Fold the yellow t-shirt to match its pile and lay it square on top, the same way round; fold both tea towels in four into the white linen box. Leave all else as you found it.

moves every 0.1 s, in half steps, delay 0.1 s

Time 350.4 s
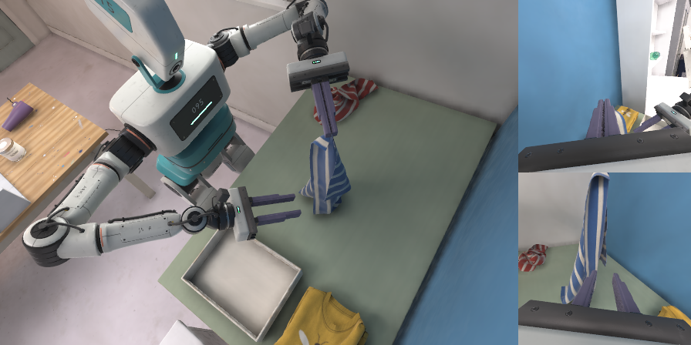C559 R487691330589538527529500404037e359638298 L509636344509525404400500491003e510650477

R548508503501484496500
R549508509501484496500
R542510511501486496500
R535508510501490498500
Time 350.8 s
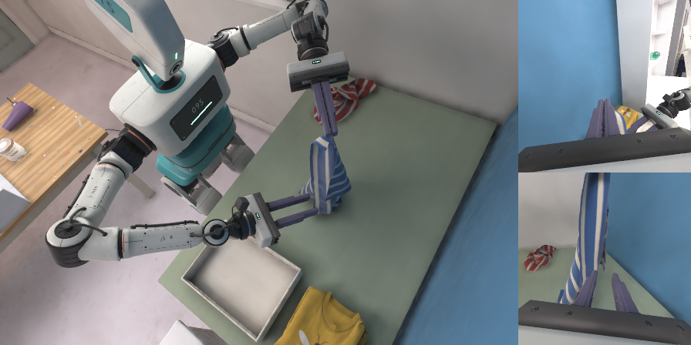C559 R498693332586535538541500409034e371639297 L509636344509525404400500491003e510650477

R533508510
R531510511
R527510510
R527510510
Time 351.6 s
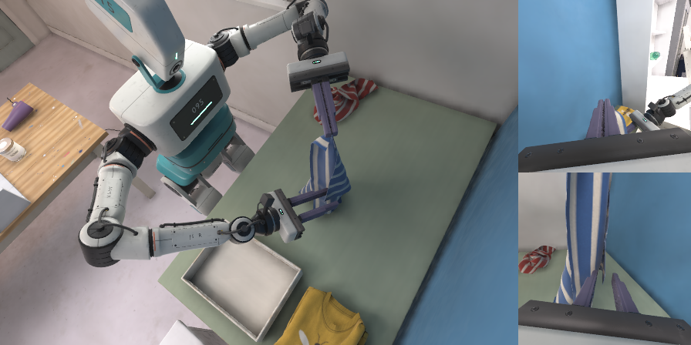C559 R509697337585535540543500410034e384644298 L509636344509525404400500491003e510650477

hold
hold
R500498500
hold
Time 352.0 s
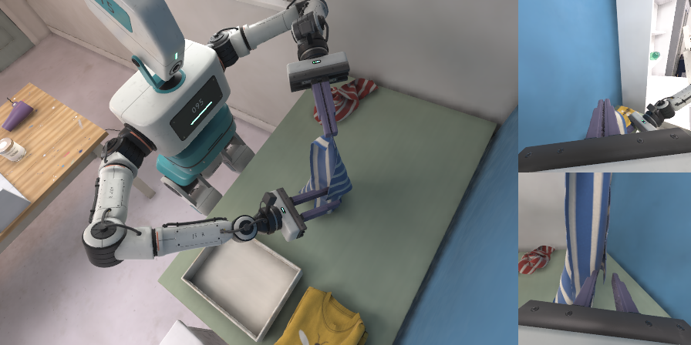C559 R510698337585535540542500409034e385645298 L509636344509525404400500491003e510650477

hold
hold
R500500500500500498466
hold
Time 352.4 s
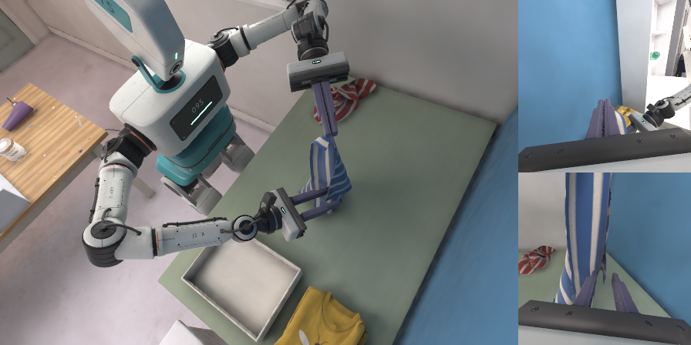C559 R510697338585534540542500409034e384645298 L509636344509525404400500491003e510651477

hold
hold
hold
hold
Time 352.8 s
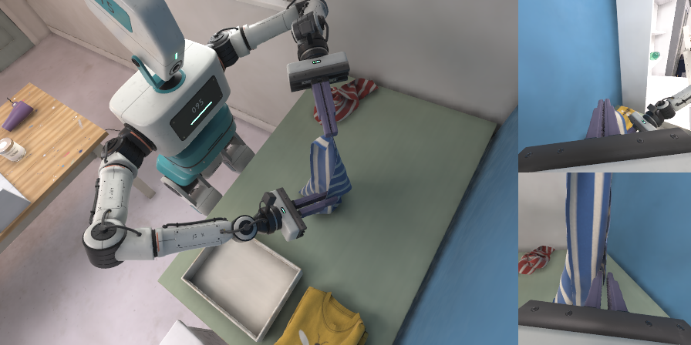C559 R510697338585534540542500409002e384646298 L509636344509525404400500491003e510650477

hold
hold
hold
hold
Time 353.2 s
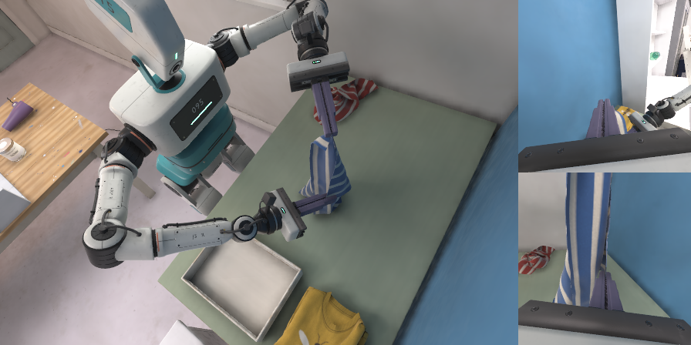C559 R510697338585534540542500409002e384646298 L509636344509525404400500491003e510650477

hold
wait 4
R492490494499500502500 L506496509500498500500
R482480486497500505500 L511492518
R474466479498500507500 L513486530500496500500
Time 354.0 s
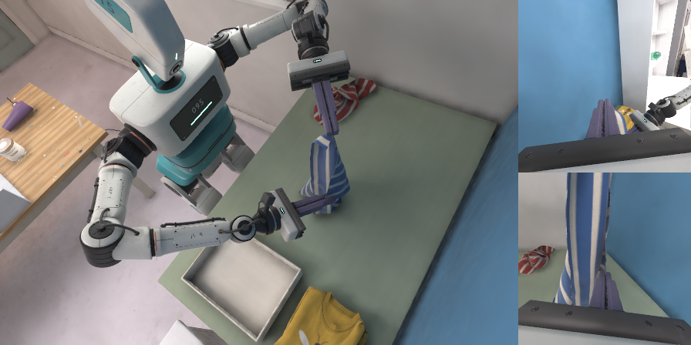C559 R508695336585536539542499409002e383641299 L511635346510525404401500490003e510651479

R470456476496500509500 L517486535500496500500
R470450476496500509500 L519484537502496500500
R473448480496500509500e476438528 L521484536502494500500
R475446483496500509500e476448526 L521486534500494500500
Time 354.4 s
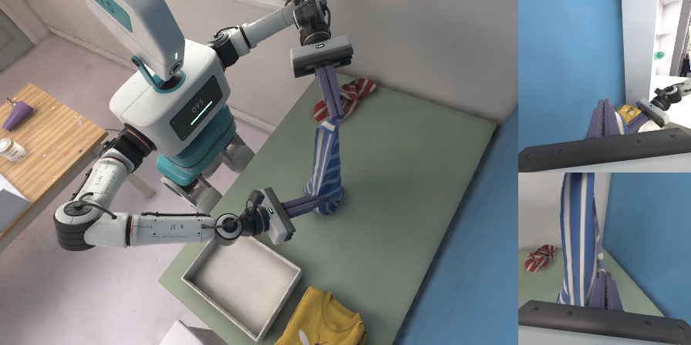C559 R502685331582542538542500409002e377627304 L515632354514526404401500486003e509650485

R478444487496500509500e477454526 L518486533500494500500
R481442490496500509500e480458527 L518484533500494500500
R484442492496500507500e482464527 L518486533500496500500
R488440495498500507500e485468524 L518486531500496500500
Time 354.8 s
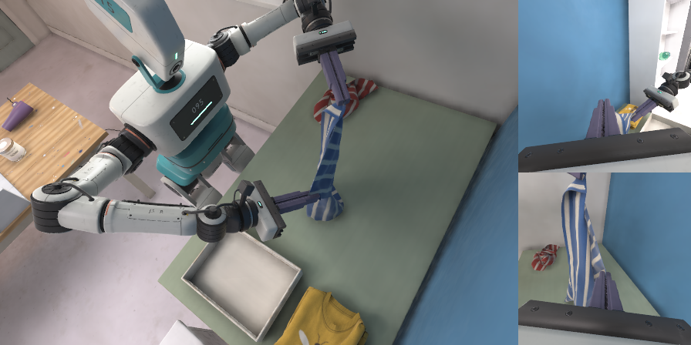C559 R497671329580548537543499410002e372617310 L518629361517526405402499482003e508651490

R491440498498500507500e492470525 L520486530500494498500
R493440504498500507500e494472524 L518486531500494498500
R493438506498500507500e495480520 L518486531500496500500
R495438505498500507500e495486514 L518486531500496500500
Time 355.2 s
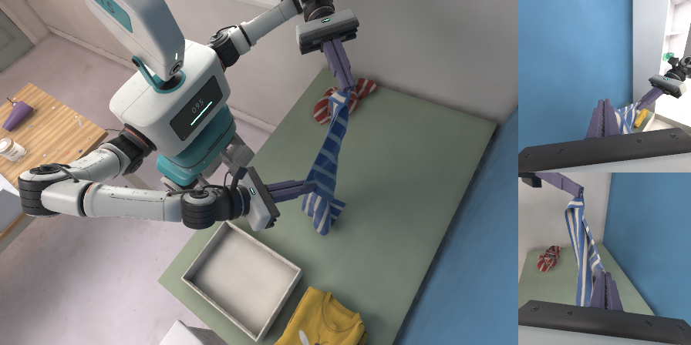C559 R496658330577553536543500410002e370611316 L522626367520525405402499479003e506651494

R495438503498500507500e498490511 L520488530502494500500
R497438505497500505500e500492508 L520488530502494500500
R497438505497500505500e503494505 L520488530501494498500
R498438507499500504500e507496504 L520488530501494498500
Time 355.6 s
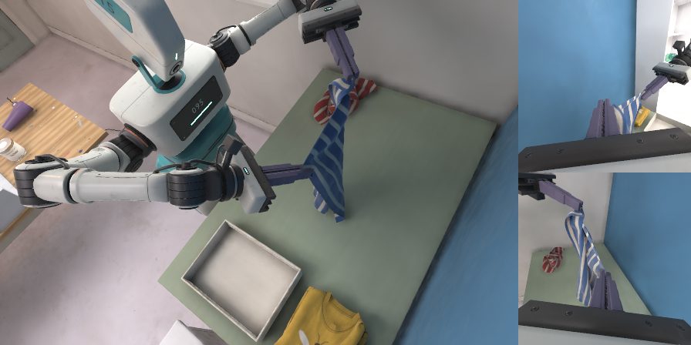C559 R495644332574558535543499410002e371609318 L524624373522525406403499477003e505651497

R500440508499500504500e513500503 L522490530502494500500
R502440510499502504500e519500504 L524490531502492500500
R505440511497502505500e524500505 L522490532501492498500
R506438515499500504500e529498508 L523490534
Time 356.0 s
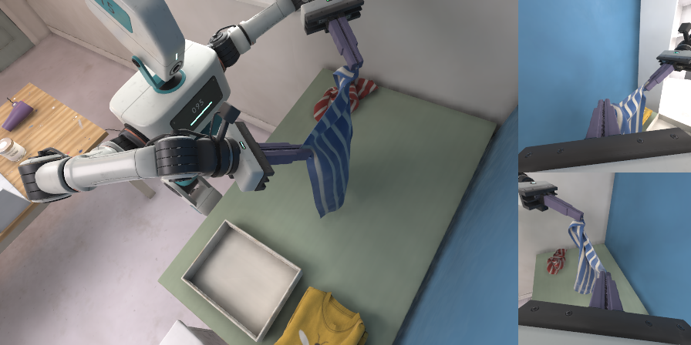C559 R496631336571562533543499410002e376608320 L527621378525525406403499474003e504651500

R508440515499500504500e530494515 L522494532504494499500
R507452511499502502500 L521498526504492499500
R503464505500502500500 L520500522
R500476498
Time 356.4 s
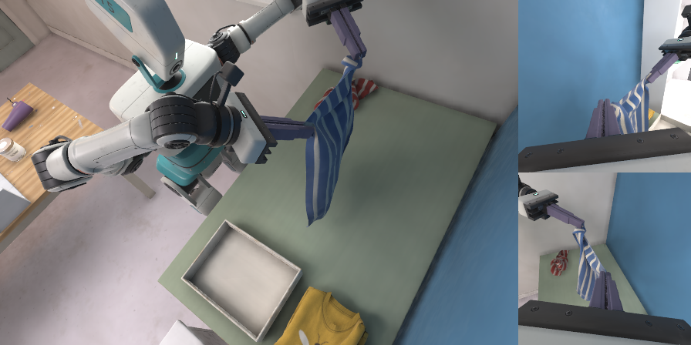C559 R498621340569565532543499410002e382606325 L529619382527524407404498472003e503651502

R498488492 L513504511
hold
hold
hold
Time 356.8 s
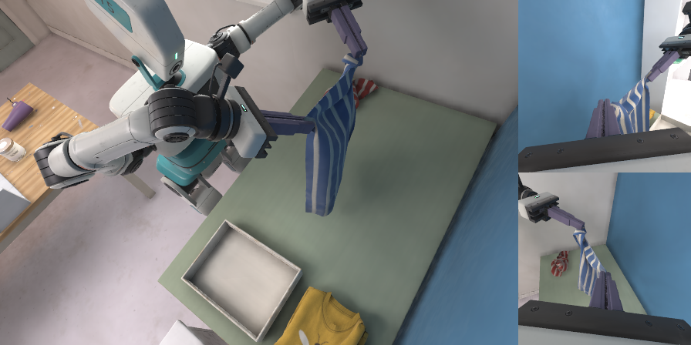C559 R498621341569565533543500410002e383605325 L529619382527524407404499472003e503651502

hold
hold
hold
hold
